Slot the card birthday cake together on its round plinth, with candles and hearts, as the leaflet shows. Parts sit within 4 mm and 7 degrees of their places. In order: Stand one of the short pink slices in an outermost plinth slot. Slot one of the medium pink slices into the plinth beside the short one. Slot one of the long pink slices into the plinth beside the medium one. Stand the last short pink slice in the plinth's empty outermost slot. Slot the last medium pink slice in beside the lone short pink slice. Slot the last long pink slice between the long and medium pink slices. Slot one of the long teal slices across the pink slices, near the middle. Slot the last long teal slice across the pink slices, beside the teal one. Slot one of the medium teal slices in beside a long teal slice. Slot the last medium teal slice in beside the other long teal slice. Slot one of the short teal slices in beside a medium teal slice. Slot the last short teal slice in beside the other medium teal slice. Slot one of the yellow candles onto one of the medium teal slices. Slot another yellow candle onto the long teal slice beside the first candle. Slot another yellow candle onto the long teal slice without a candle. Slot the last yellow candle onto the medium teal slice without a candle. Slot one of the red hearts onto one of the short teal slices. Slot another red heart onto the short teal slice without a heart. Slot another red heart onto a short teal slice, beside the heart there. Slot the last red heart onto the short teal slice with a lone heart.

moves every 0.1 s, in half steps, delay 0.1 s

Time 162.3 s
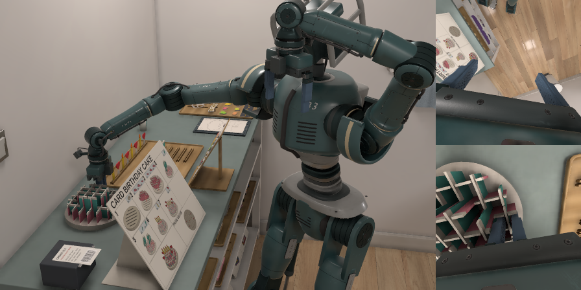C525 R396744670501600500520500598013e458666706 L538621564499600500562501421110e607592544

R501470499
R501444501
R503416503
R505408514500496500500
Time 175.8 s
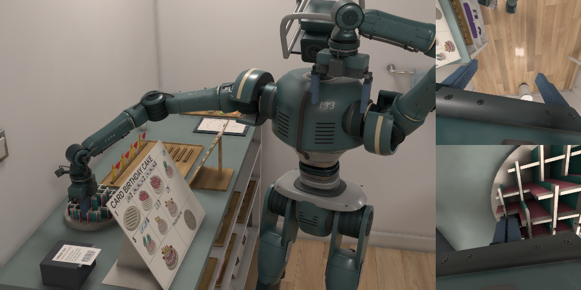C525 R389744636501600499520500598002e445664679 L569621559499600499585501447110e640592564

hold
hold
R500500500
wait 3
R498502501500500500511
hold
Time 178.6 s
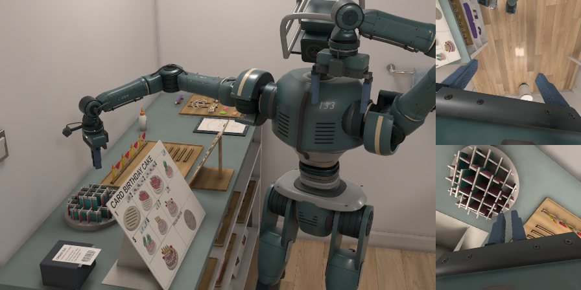C525 R394717675500600499443501582013e458650713 L569621559499600500585501448110e640592564

R508504564500462500500
R508506564500460500500e524500531
R509510566502460499500e522498525
R508512564502462499500e520492522
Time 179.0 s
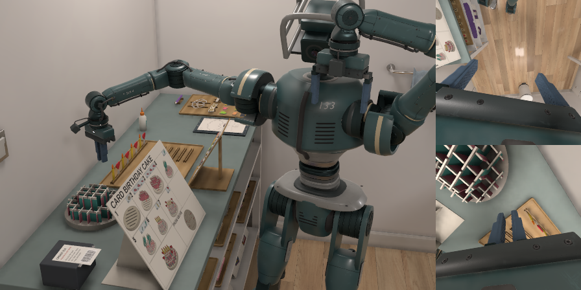C525 R395718687500600499424500565013e462649718 L569621559499600500585501448110e640592564

R509512566500462500500e520492522
R509512561500462500500e520500522
R508514560500462500500e516500517
R506518554500464500500
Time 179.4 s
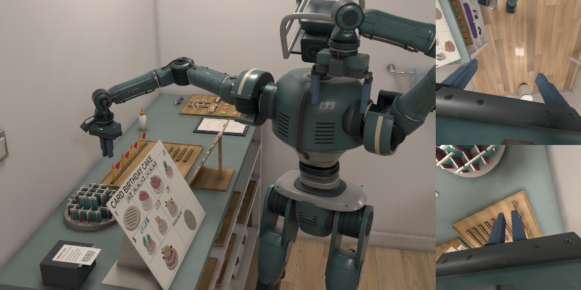C525 R397721700500600500409500541013e467648722 L569621559499600499585501447110e640592564

R506526550500468500500
R504536535500480500500
R503546518500492500500
R501538506
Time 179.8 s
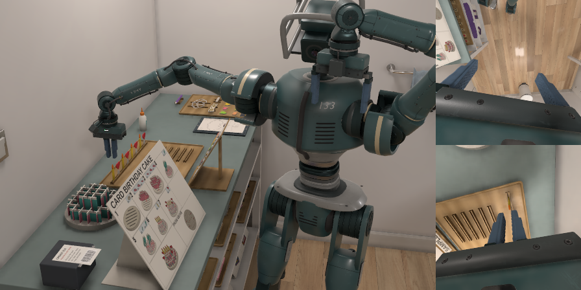C525 R398727709500600500403500523013e468648724 L569621559499600499585501448110e640592564

R499522503
R500510500
hold
hold
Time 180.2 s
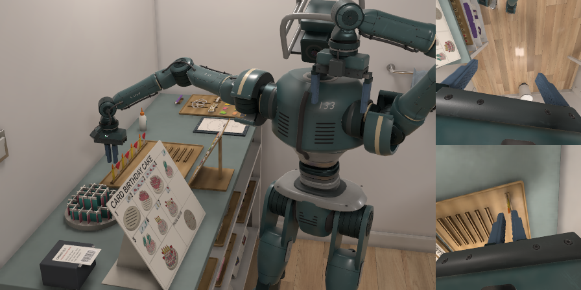C525 R398732710500600500403500523013e467649723 L569621559499600499585501448110e640592564

hold
R498508501
R498520501
R497534499500498500500
R498544501
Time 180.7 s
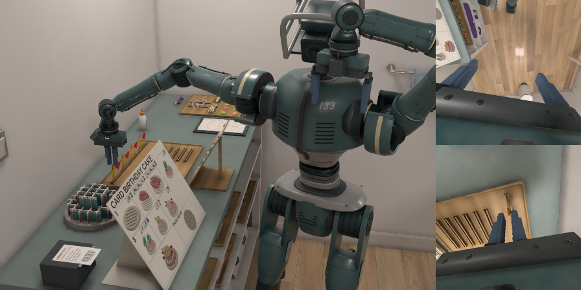C525 R398736710500600500402500522013e466650722 L569621559499600499585501447110e640592564

R500544500
R500540500
R500528500
R501516502
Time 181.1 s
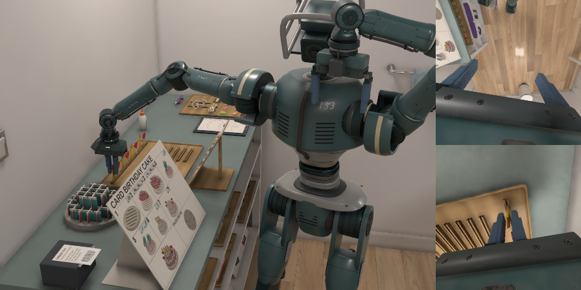C525 R398745710500600500402500522013e462652718 L569621559499600499585501447110e640592564

R500508500
hold
R500500500
R501498502500500500487
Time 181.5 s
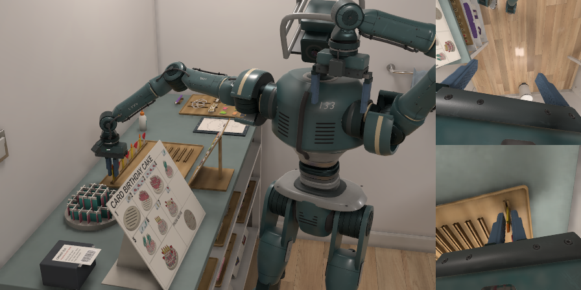C525 R398746710500600500402500522013e462652718 L569621559499600499585501448110e640592564

hold
R500500500
hold
hold
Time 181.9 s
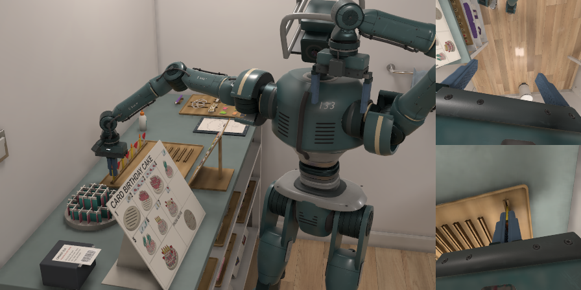C525 R398745710500600500402500522003e462652718 L569621559499600499585501448110e640592564

hold
R500486500
R499468498
R500444500e524492525
R502426499e525494528
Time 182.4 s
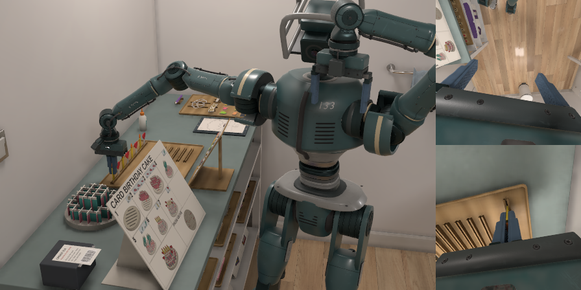C525 R398742710500600500402500522003e463651719 L569621559499600499585500447110e640592564

R501410497
R498404490
R495418463
R492442431499500498500
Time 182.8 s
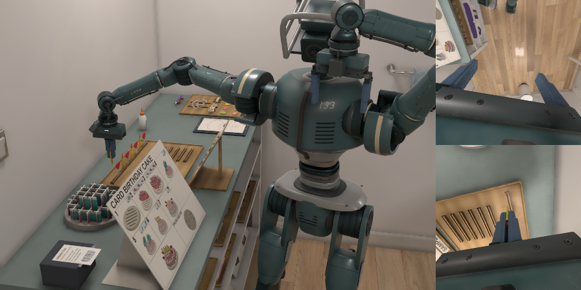C525 R398724709499600500402499522003e469648725 L569621559499600499585500447110e640591564

R488470407
R488488396
R487496394500498500500
R487498394
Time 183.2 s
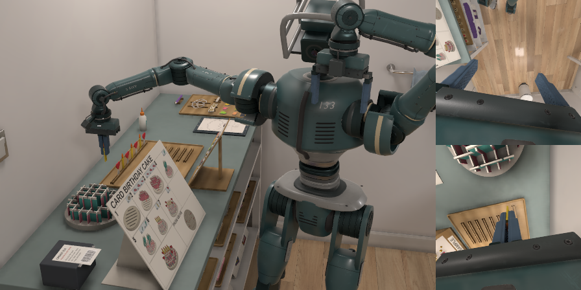C525 R396715691500600500402500522003e464648720 L569621559499600499585500448110e640591564

R488498392
R489498394
R487496394500498500500
R487496394
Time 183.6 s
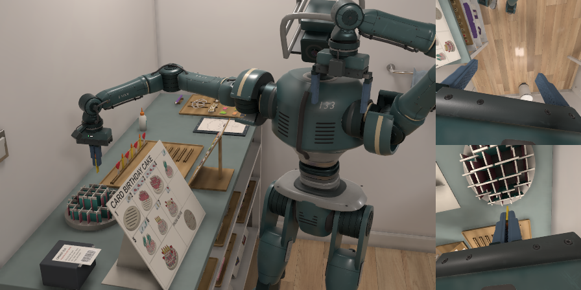C525 R393715666500600500402500521003e454652706 L569621559499600499585500447110e640591564

R488498401
R489502409
R492510436
R496516465
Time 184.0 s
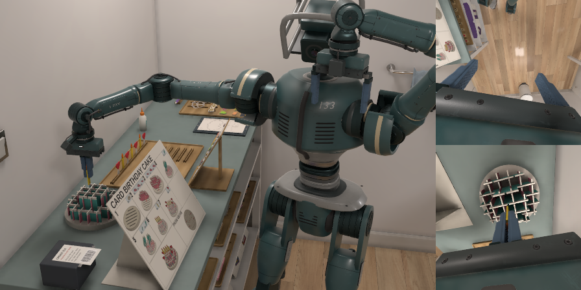C525 R391714647501600500402501520003e449655695 L569621559499600499585500447110e640591564

R499516487e493498488
R499514498
R500510500
R500510500
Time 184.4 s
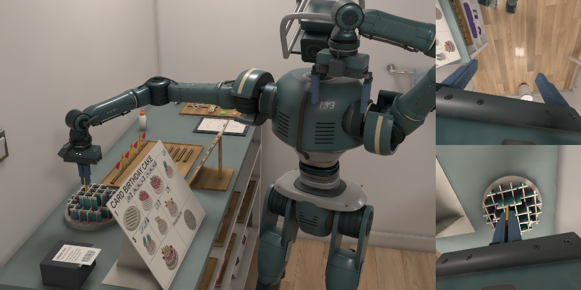C525 R390717642500600500402500520003e447656691 L569621559499600499585500447110e640592564

hold
hold
hold
R500508504500498500500
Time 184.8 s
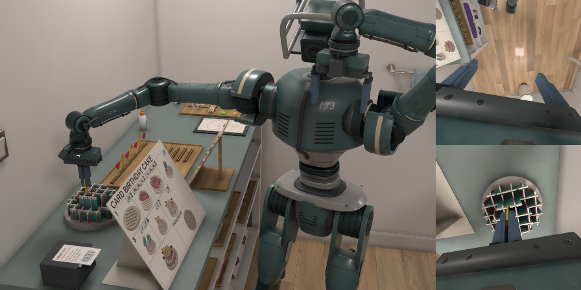C525 R390719642500600500402500520003e447656691 L569621559499600499585501448110e640592564

R499514507
R499514507
R499512503
hold
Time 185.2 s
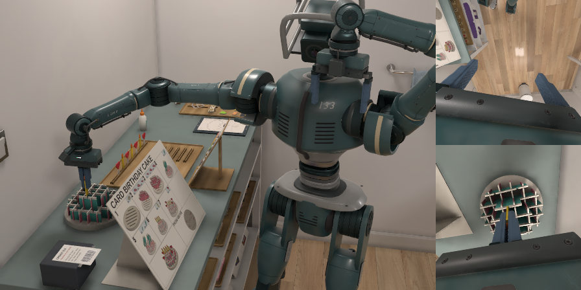C525 R390721643500600500402500519003e447657691 L569621559499600499585500447110e640592564

hold
hold
R500506500
R500514500500502500500
R500516500
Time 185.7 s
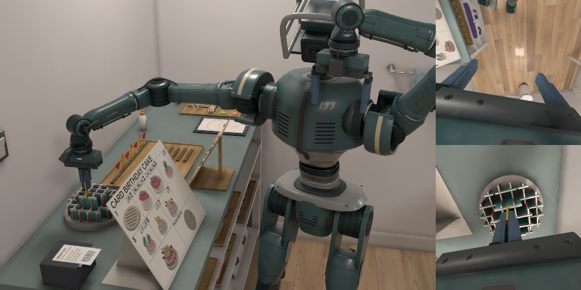C525 R390722643500600500402500519003e447657691 L569621559499600499585500447110e640592564

R500514500
R500514500
R500514500
R500514500
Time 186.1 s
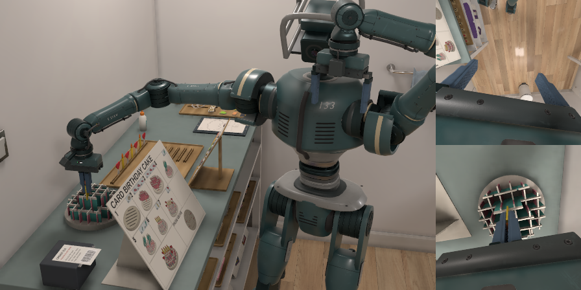C525 R390725643500600500402500520003e447658691 L569621559499600499585500447110e640592564

R500514500
hold
R500504500
hold
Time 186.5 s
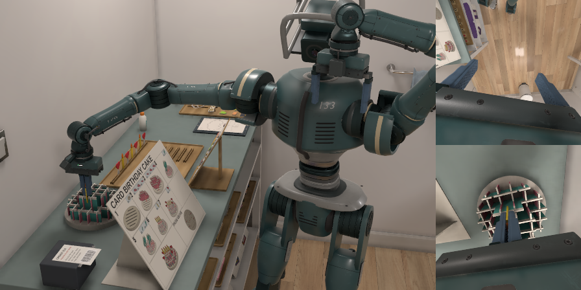C525 R390728643500600499402500520003e447658690 L569621559499600499585501447110e640591564

hold
R500500500
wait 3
R500502500500500500510
hold
hold
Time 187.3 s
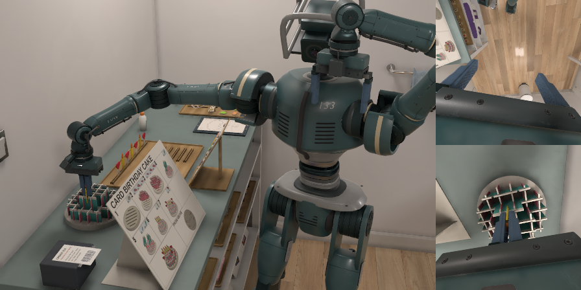C525 R390728643500600500402500520009e447658690 L569621559499600499585501448110e640592564

hold
R500490500
R500470500
R501446502
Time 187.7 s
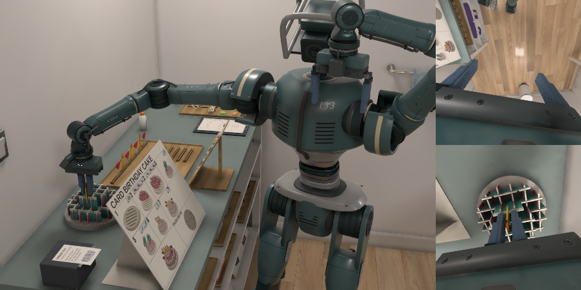C525 R390726643500600500402501520013e447658690 L569621559499600499585500448110e640592564

R501422506
R504414524
R510432559
R514454588
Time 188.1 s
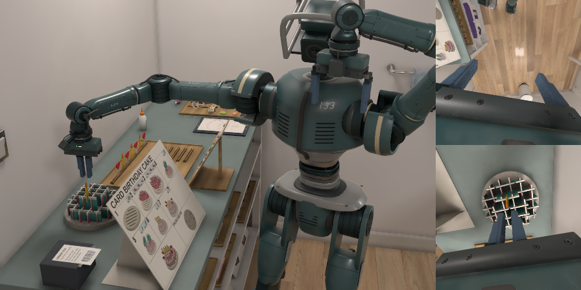C525 R391710647500600499402500520013e448655694 L569621559499600500585500448110e640592564

R516470602
R515476605
R517482604502502499500
R517484604
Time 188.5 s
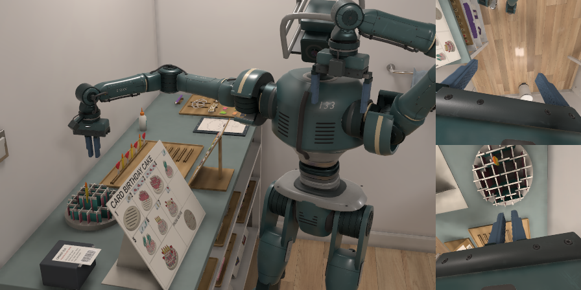C525 R394704669500600500402500520013e456651709 L569621559499600500585500447110e640592564

R516490607e540494552
R516496607
R517502606
R518506608
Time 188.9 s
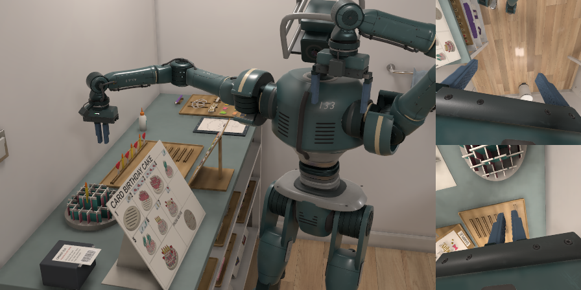C525 R397702692500600500402500521013e465649721 L569621559499600500585501448110e640592564

R516512607
R516518607500502500500e534500529
R515520605e533506525
R515528600e528508520
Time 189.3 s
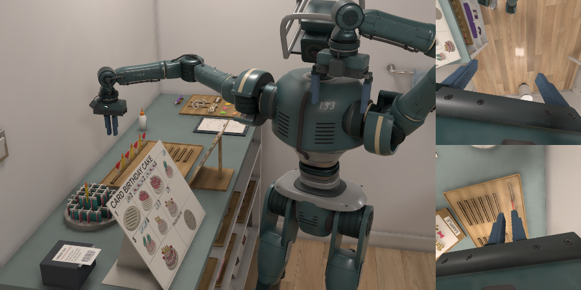C525 R400705715500600500402500522013e474648729 L569621559499600500585501448110e640592564

R515546589
R511566571
R507584541
R503588516
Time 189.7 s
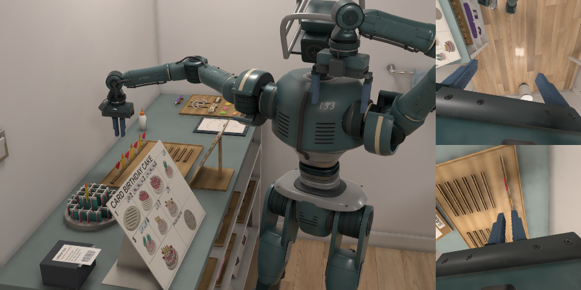C525 R403717732500600500402500522013e478650732 L569621559499600500585501447110e640592564

R499572503
R500550500e491520493
R500528500
R500514500
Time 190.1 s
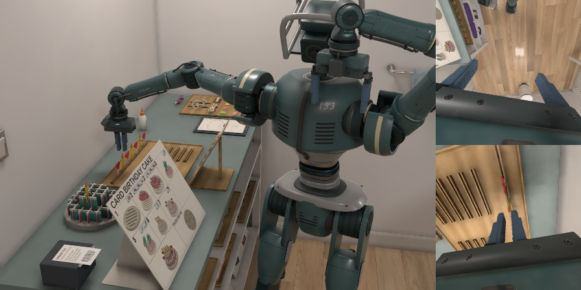C525 R403731733500600500402500522013e476655730 L569621559499600500585501448110e640592564

hold
hold
hold
hold
R501510502
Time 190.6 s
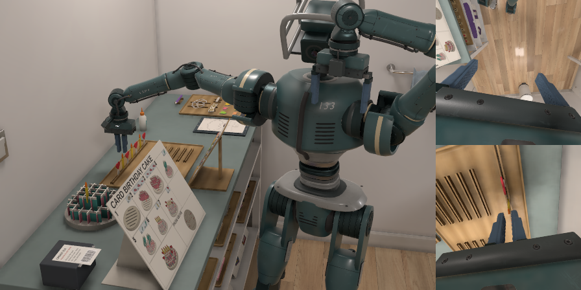C525 R403732733500600500402500522013e475655730 L569621559499600499585501448110e640592564

R499520503
R499534503
R500544500
R500546500
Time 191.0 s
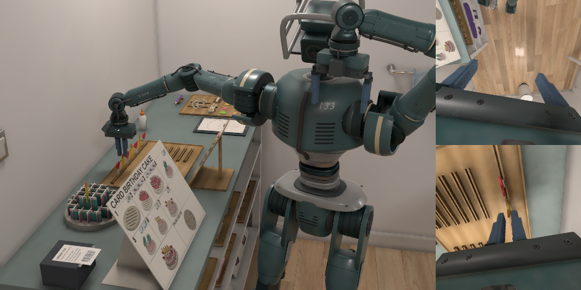C525 R403737734500600500402500522013e474656729 L569621559499600499585501447110e640592564

R500538500
R500528500
R500516500
R500508500
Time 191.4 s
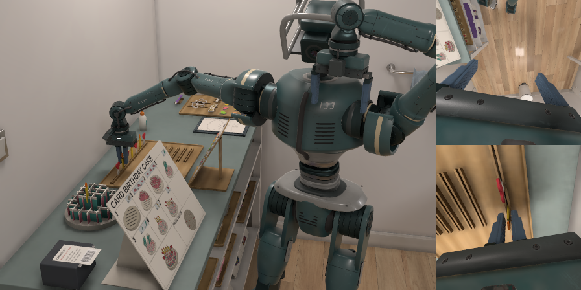C525 R403745734500600500402500522013e472659727 L569621559499600499585501447110e640592564

hold
hold
R500500500499500498487
hold
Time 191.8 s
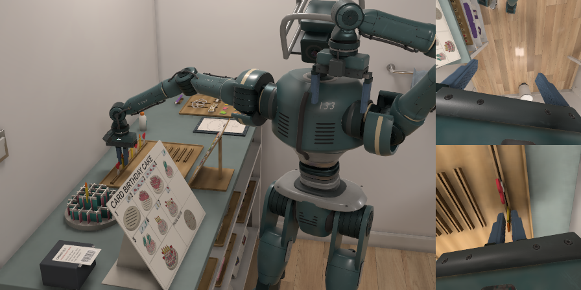C525 R403745734500600500402500522013e471659727 L569621559499600499585501448110e640592564

hold
hold
hold
hold
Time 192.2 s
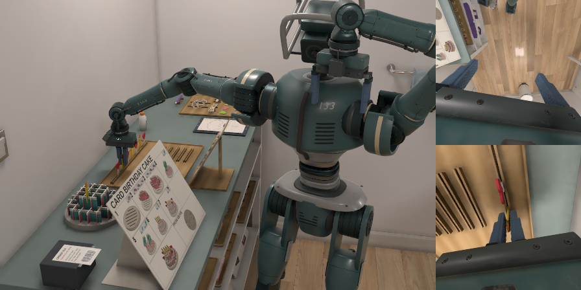C525 R403745734500600500402501522005e471659726 L569621559499600499585501448110e640592564

hold
hold
hold
hold
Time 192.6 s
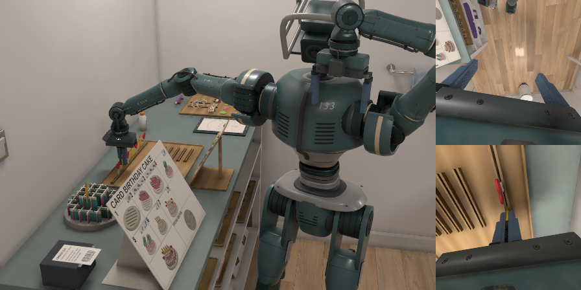C525 R403745734500600500402500522003e471659726 L569621559499600499585500448110e640592564

hold
R500484500
R500464500
R500442500e522484516
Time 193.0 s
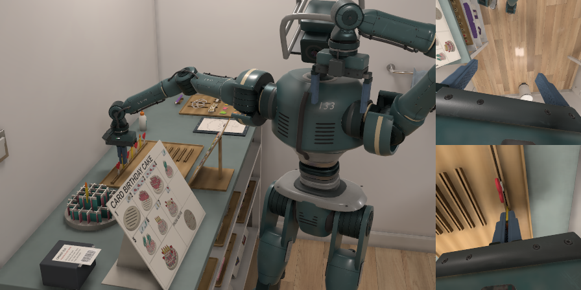C525 R403743734501600500402501522003e471659727 L569621559499600499585500447110e640592564

R500424500
R500406500500502500500
R499398498
R498392496e517472510
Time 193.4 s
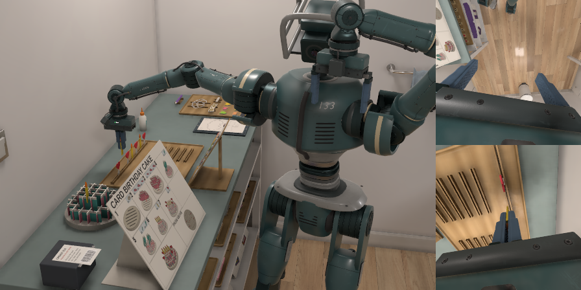C525 R403726734500600500403500523003e476654730 L569621559499600499585500448110e640592564

R498396490e511478506
R493416464
R488440433
R485470406500498500500
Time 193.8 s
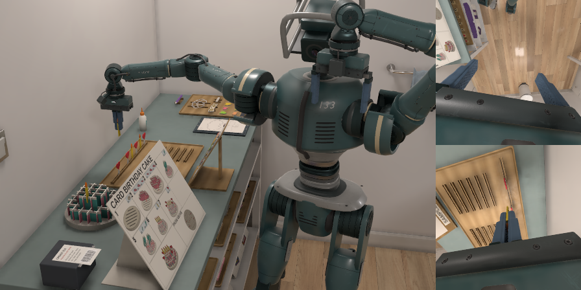C525 R402706729500600500403500523003e478648732 L569621559499600499585500447110e640591564

R485492395
R484500392e466510476
R484500392
R484500392
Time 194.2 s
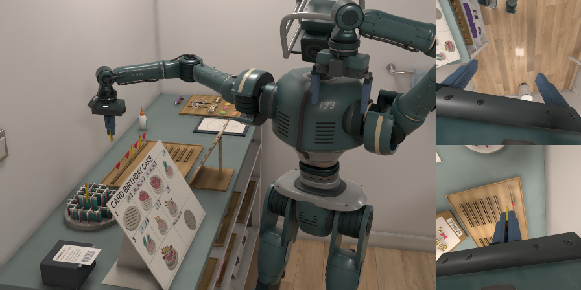C525 R399703706500600500402500522003e473647728 L569621559499600499585500448110e640591564

R484502393499498498500
R484502393
R484502393
R483500394
